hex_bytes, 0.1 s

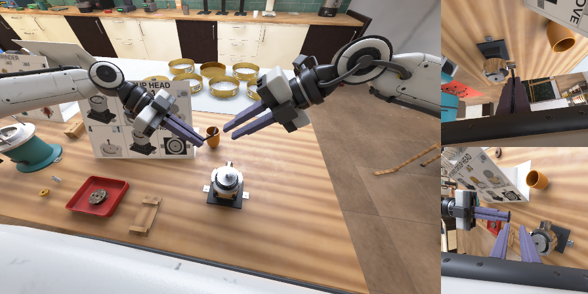R 31 271 282, -70 70 13, 69 72 -12, 22. L -66 331 300, 74 66 -14, 19 0 98, 4. Base. Head 10 50. Camera 511, 0 77 64, 100 0 0

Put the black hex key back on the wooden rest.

76290A72D7107FE816D398537887CB8238908FDFFB800800800800800
